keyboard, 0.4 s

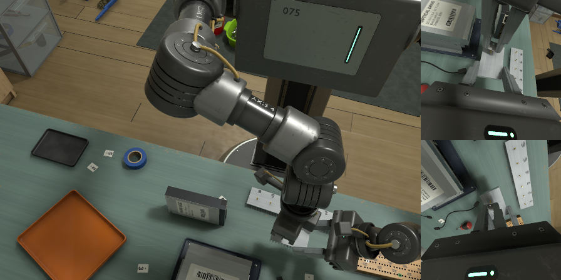R 155 767 284, 0 100 0, 50 0 87, 13. L 195 802 277, -72 64 26, 34 1 94, 49. Base. Camera 905, -1 83 56, 100 1 0

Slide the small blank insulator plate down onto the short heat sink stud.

R> f8 x1 L> x9
